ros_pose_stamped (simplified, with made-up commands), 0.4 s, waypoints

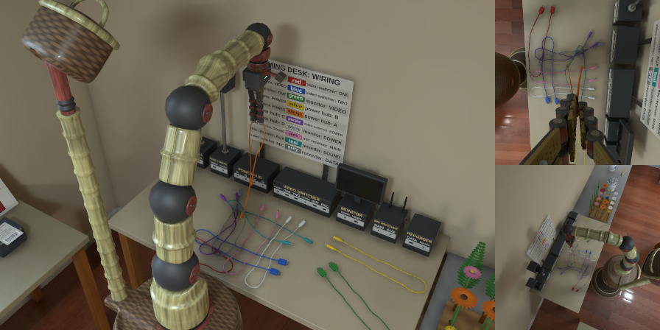R 590 71 1373, 0 0 -100, 100 7 0, 3. Base. Camera -595 -626 2271, 66 41 -63, 52 -85 -1
pose: {position: {x: 0.5895, y: 0.0708, z: 1.3731}, orientation: {x: 0.680, y: 0.733, z: -0.002, w: 0.001}}
gripper: {position: 0.0028}
base: {forward: 0.0000, left: 0.0000, turn_left: 0.000}

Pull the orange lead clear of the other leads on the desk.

pose: {position: {x: 0.5895, y: 0.0708, z: 1.3732}, orientation: {x: 0.680, y: 0.733, z: -0.003, w: 0.001}}
gripper: {position: 0.0000}
